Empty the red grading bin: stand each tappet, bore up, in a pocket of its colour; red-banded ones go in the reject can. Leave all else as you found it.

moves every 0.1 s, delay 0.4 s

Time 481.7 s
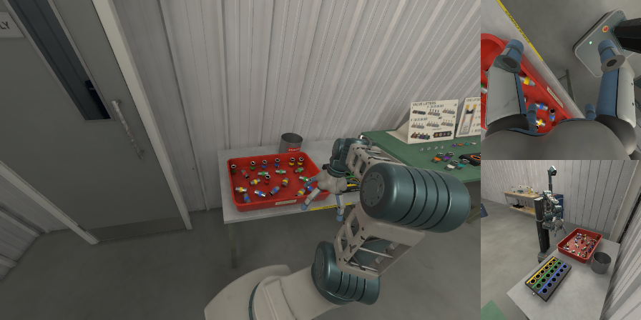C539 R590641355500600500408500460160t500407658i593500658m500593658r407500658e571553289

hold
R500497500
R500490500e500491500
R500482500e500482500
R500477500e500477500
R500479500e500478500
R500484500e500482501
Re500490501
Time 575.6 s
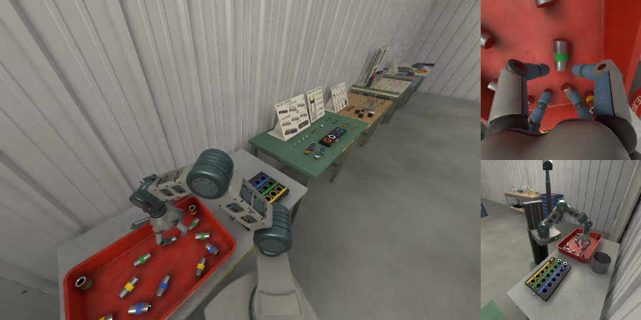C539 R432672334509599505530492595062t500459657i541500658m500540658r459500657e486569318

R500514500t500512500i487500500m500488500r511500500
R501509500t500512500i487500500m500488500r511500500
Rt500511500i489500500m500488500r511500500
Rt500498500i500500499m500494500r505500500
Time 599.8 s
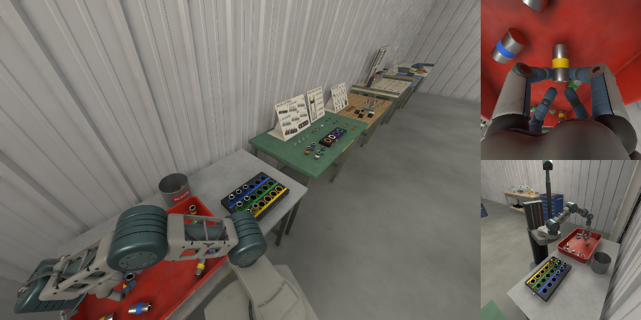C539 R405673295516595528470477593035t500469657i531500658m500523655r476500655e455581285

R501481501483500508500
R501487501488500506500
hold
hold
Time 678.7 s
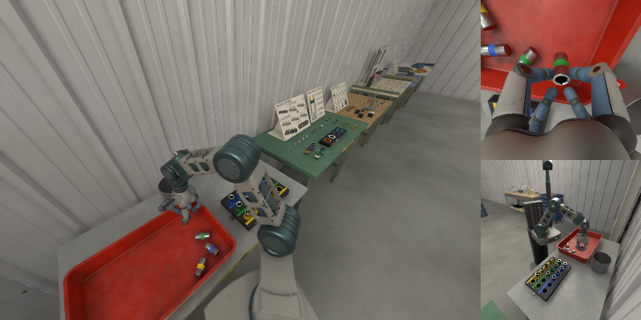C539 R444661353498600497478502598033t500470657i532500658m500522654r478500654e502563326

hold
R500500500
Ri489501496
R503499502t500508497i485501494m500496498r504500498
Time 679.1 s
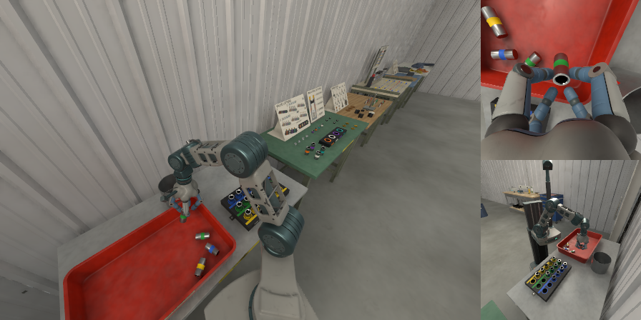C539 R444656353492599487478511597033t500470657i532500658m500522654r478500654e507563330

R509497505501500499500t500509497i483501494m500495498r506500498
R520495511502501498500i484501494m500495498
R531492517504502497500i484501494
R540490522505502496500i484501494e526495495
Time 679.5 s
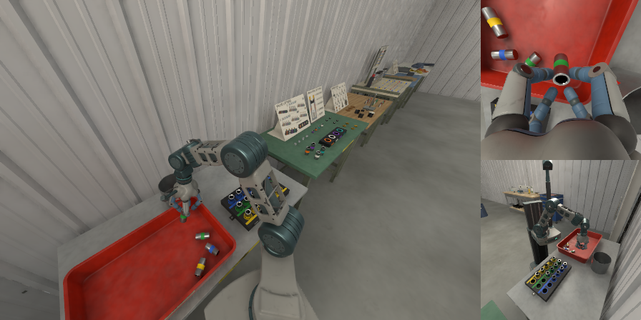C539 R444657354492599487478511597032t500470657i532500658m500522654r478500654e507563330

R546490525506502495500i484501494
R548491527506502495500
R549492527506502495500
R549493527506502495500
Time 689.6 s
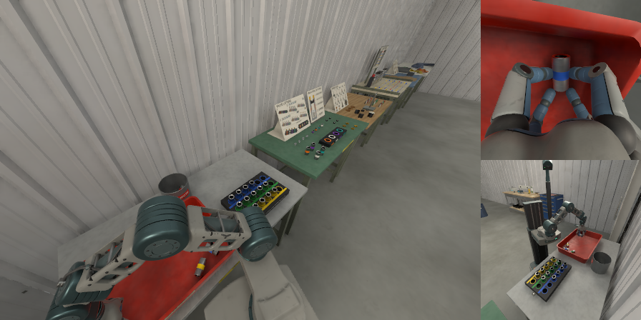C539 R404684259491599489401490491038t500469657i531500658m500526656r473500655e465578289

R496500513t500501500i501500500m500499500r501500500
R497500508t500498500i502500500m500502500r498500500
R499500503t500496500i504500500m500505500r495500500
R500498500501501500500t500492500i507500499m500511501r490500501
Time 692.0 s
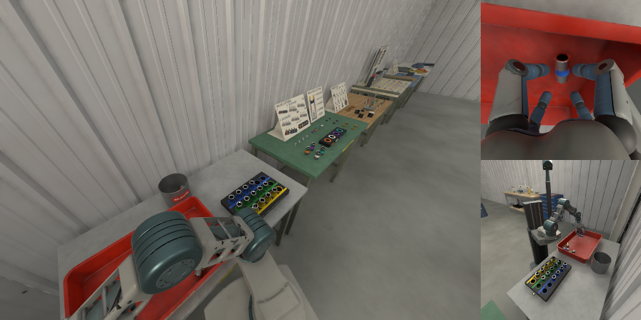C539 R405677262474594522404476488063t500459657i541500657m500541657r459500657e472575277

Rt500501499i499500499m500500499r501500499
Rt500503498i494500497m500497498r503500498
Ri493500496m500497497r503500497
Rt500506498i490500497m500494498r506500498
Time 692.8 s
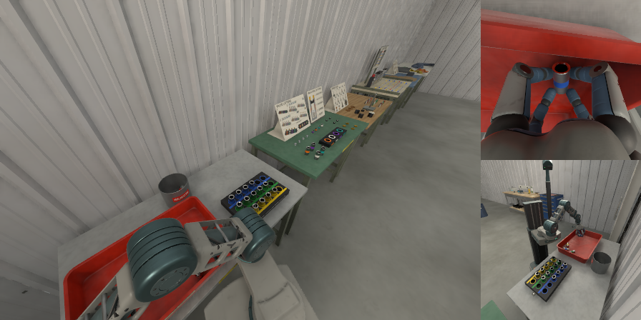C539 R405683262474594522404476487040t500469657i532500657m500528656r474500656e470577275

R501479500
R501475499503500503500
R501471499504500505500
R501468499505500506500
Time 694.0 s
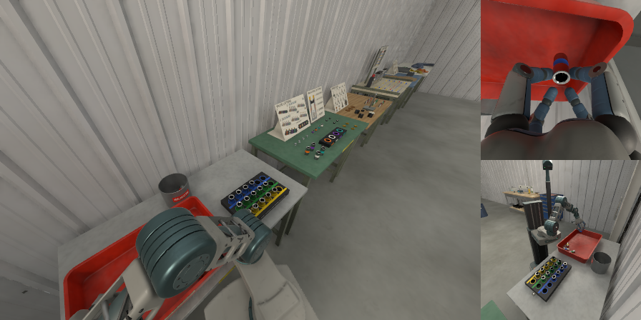C539 R405659262461587531408465483035t500470657i532500658m500524655r478500654e480568275

hold
R505499505t500507498i489500496m500498499r502500499
R510497513t500509497i486500494m500495498r505500498
R519495525499500499500i485500494m500495498r505500498
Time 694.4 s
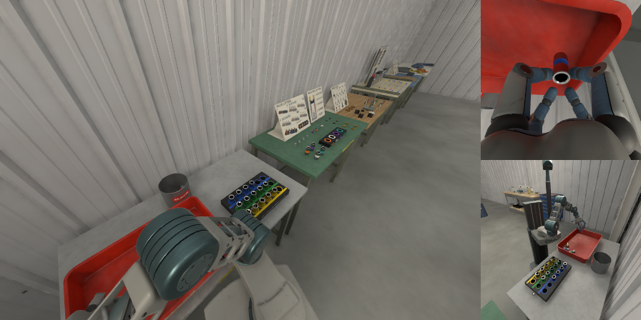C539 R405657262459585533409463482035t500470657i532500658m500524655r478500654e480567274

R526494534498500498500
R532493541498500498500
R535493545498500498500
R536493546499500497500
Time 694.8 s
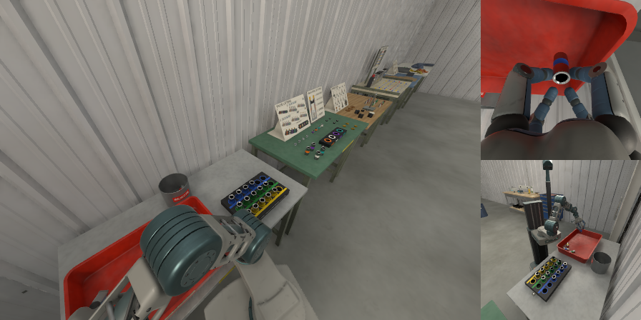C539 R407656264458585533409463482032t500471657i532500657m500522654r479500654e482566276

R535494546499500497500
R535495546498500497500
R536495546498500498500
R536495546498500497500
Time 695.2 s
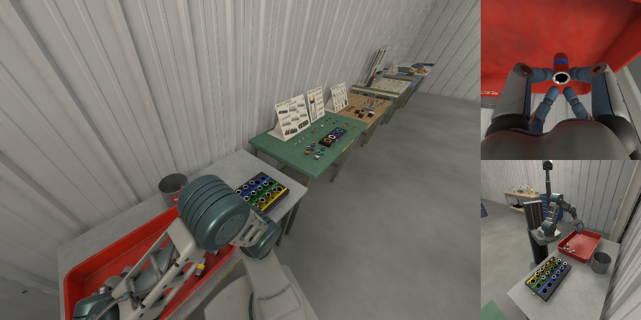C539 R418654280460586531408464483029t500471657i532500657m500519653r483500653e495560289

R535496546498500497500
R535496546498500497500
R536496546
R536496546499500498500
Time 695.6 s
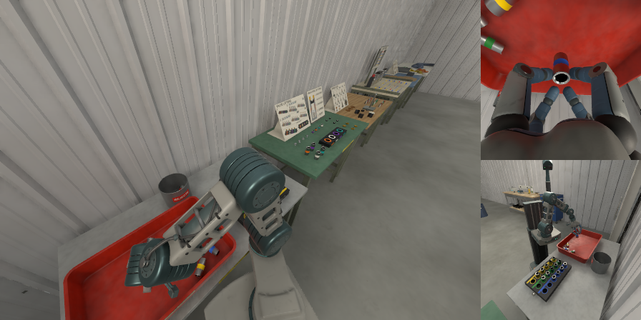C539 R433652299462588529407466483029t500471657i532500657m500519653r483500652e512555302

R536497546498500497500
R535497546498500497500
R535498546498500498500
R535498546498500498500
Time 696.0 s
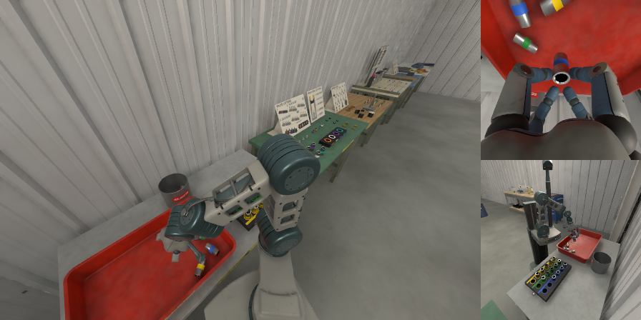C539 R448650318465590527407468483029t500471657i532500657m500519653r483500652e529553309

R536498547498500498500
R536498547499500498500
R536499546499500498500
R535499546499500498500
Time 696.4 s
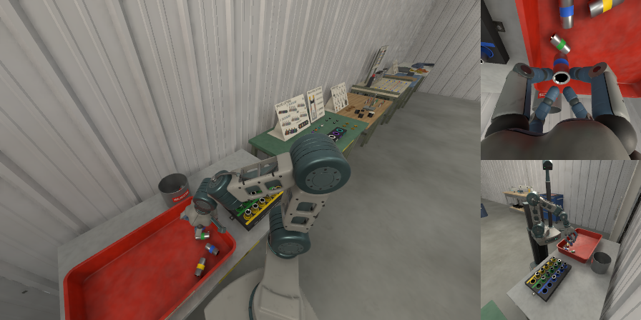C539 R462650338468592524406471484029t500471657i532500657m500519653r483500652e543553309

R535499546498500498500
R535500546498500498500
R535500547499500498500
R535501546499500498500e502507525
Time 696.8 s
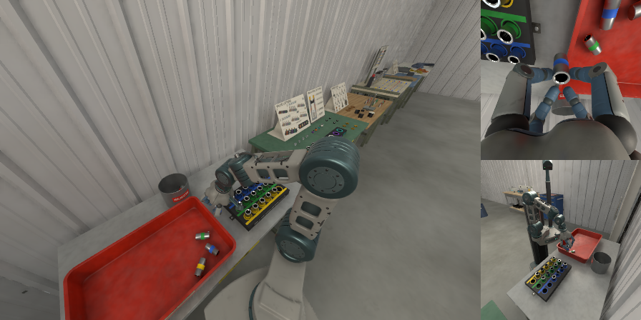C539 R477649357470593522405473484029t500471657i532500657m500519653r483500652e548553307

R536501546499500498500
R536501545499499498500
R535501546499499498500
R535502547499500498500
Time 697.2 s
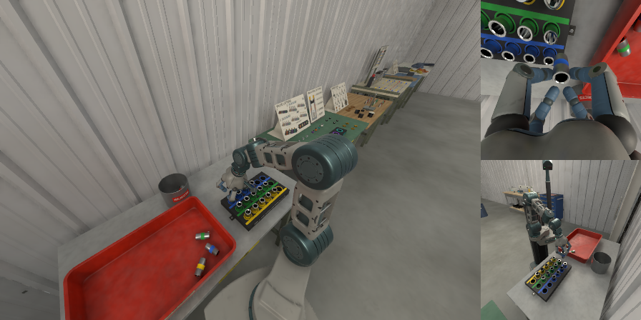C539 R492649377472594519404475484029t500471657i531500657m500519653r483500652e547554313

R536503546499501498500
R534504544499500498500
R531506541499500498500
R525511534499500498500
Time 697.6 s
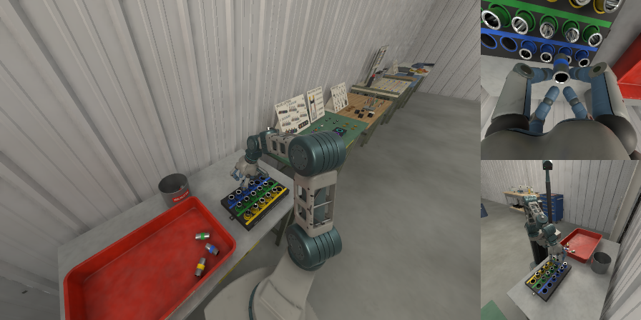C539 R506650396475595516404478483029t500471657i531500657m500519653r483500652e548558325

R518517524
R509521513
R504522505
R501518500
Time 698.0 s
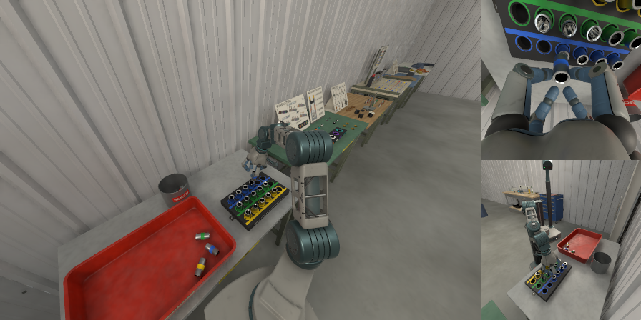C539 R520652414477596514403480484029t500471657i531500657m500519653r483500652e550564340

R500511499
R499504500
hold
hold
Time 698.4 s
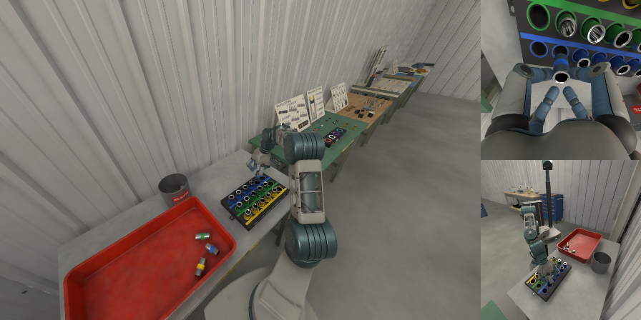C539 R526660421478597513403480484029t500471657i531500657m500519653r483500652e551570347

R500499499
hold
R500503500499500499500
R500508500
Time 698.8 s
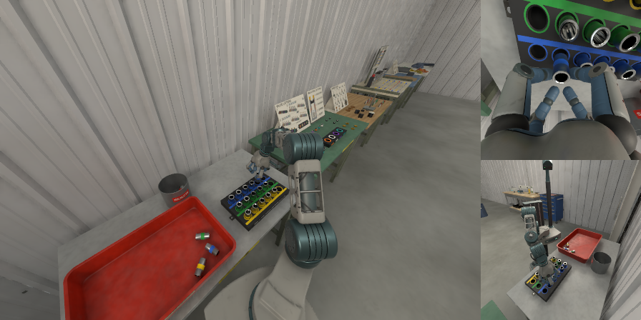C539 R525664421478597514403481484029t500471657i531500657m500519653r483500652e550571348

R499511500
R500511500
R500510500
R500511500
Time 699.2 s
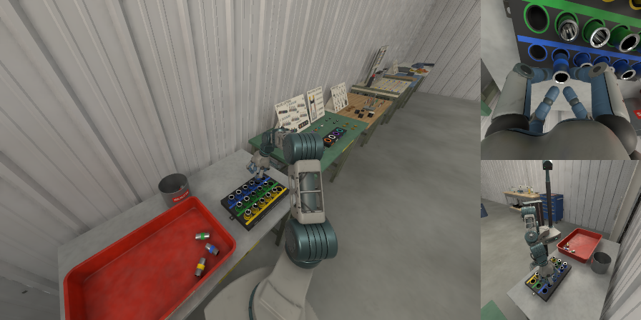C539 R525664421479597513403481484029t500471657i531500657m500519653r483500652e550571348

R500511500t500504499i492500497
R500511499t500500501i501500500
R500507499t500498500i502500500m500502500r498500500
R500503500t500496499i504500500m500505500r495500500
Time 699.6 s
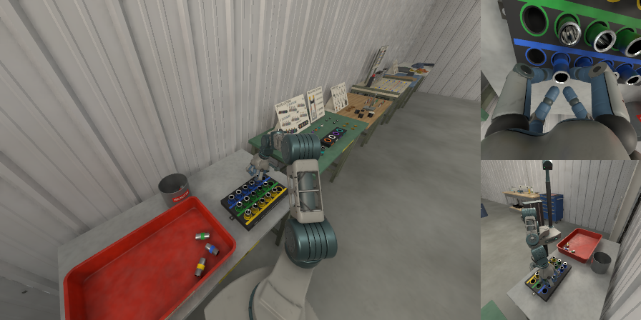C539 R525669421479597513403481484029t500471657i531500657m500519653r483500652e550573350

Rt500494499i505500500m500510502r489500502
Rt500494500i505500500m500512504r487500504
Rt500498501i502500500m500511504r488500504
R500498499i499500500m500508503r491500503
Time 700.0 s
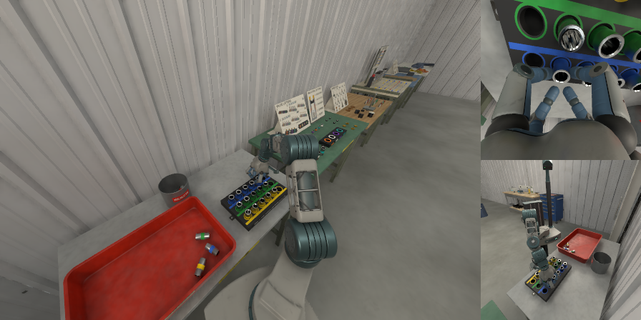C539 R525673421479597513403481484031t500469658i534500658m500519652r483500652e550574351

R500493500t500501500
R499485499m500503501r497500501
R496474496500498499500
R491466490500497499500t500496500i503500500m500505500r495500500
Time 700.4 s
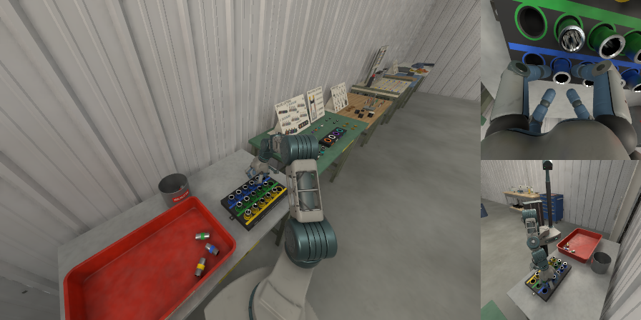C539 R525673421479597513403481484049t500463657i538500658m500531656r470500656e550574352

R483465481500495498500
R476469472499493497500e492483474
R469474465499491496500e490484472
R465480461499490496500
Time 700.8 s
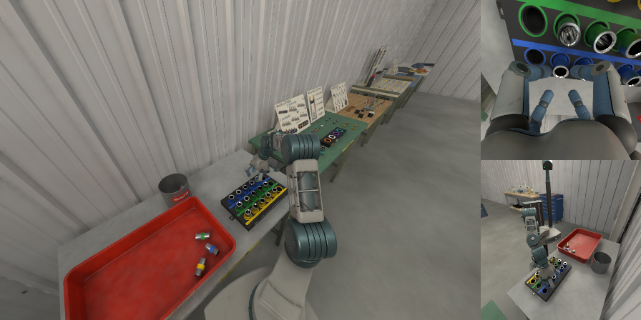C539 R525667420479597513403482483052t500464657i537500658m500535657r465500657e549572349

R463485458499489496500
R462489458499489496500
R462493457499489496500
R462496457499489496500
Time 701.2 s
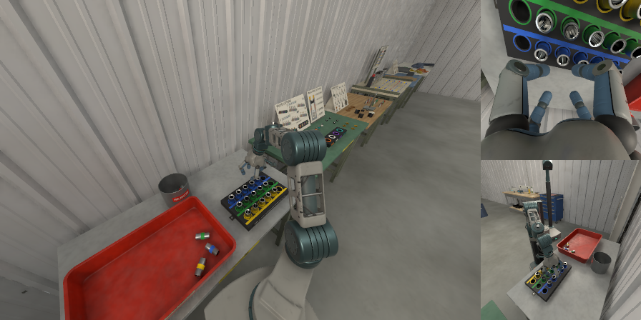C539 R516654410482598511404486474061t500460658i540500658m500539657r460500657e546564339

R462499457499489496500
R462501457499489496500
R463504457499489497500
R463507457499489497500
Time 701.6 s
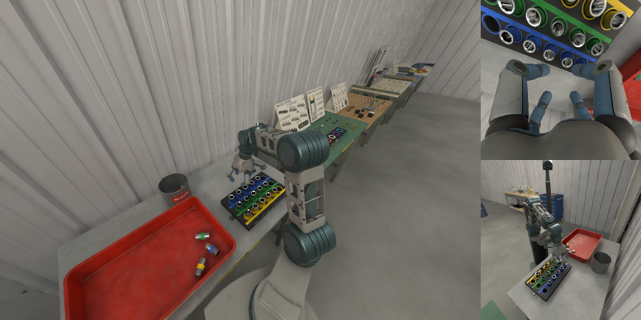C539 R501649392486599509409491460061t500460658i540500658m500540657r460500657e541558328

R463510458498490497500
R463513458498490496500
R463516458498489496500
R464518458498489497500
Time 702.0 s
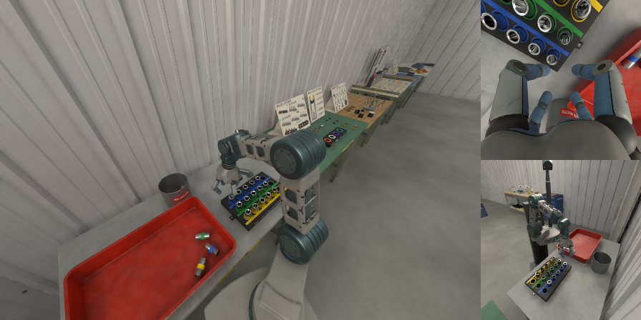C539 R485650374490599506416495446061t500460658i540500658m500540657r460500657e536556321

R466521460498489497500
R467524462498489498500
R470525466499490498500
R475524471499492498500e471511499
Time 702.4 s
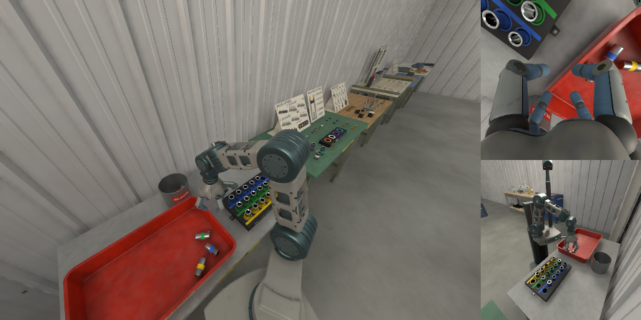C539 R470655356495600503425498434061t500460658i540500658m500540657r460500657e527556319

R483519481499495499500
R491513489499497500500
R496506495
hold
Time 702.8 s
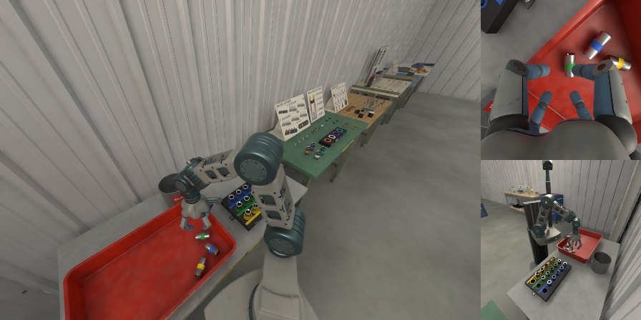C539 R457664340499600501436500423061t500460658i540500658m500540657r460500657e513558319

hold
hold
hold
R500505500
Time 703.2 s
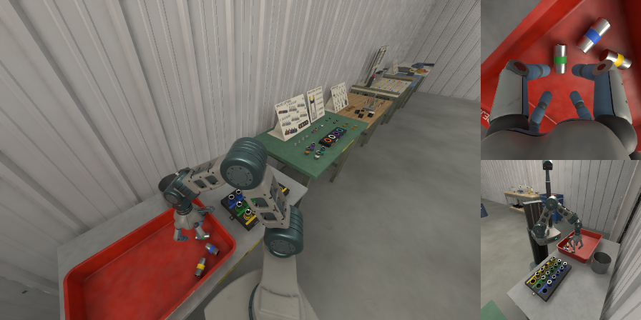C539 R452670334500600500440500420061t500460658i540500658m500540657r460500657e507561319

R500510501
R500518501
R499524501
R499525501
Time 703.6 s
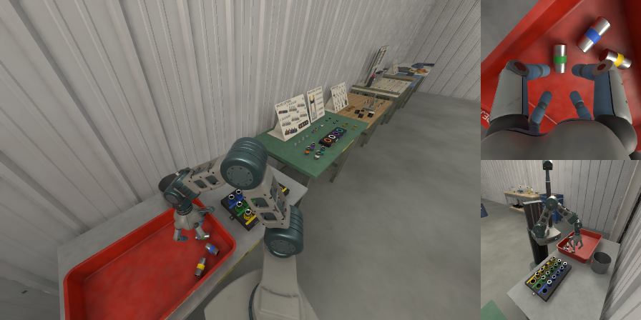C539 R452670334500600500440500420061t500460658i540500658m500540657r460500657e507561319

R500521501500499500500t500506500i494500500m500495500r505500500
R501514500t500512500i488500500m500489500r511500500
R500509500t500512500i488500500m500489500r511500500
Rt500508500i489500500m500488500r512500500
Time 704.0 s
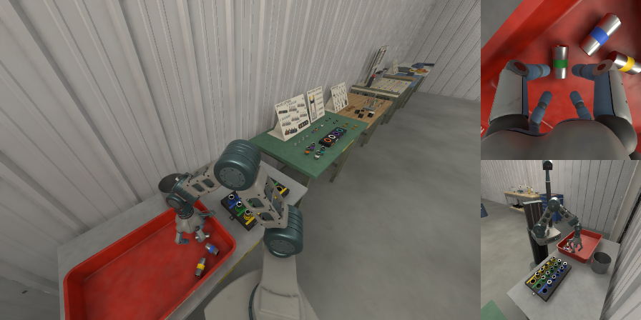C539 R451679335500600499440500420061t500460658i540500658m500540657r460500657e503563320

Rt500502498i496500498m500499499r501500499
Rt500504497i492500496m500497498r503500498
Rt500507496i487500494m500494496r506500496
R497500500r506500497
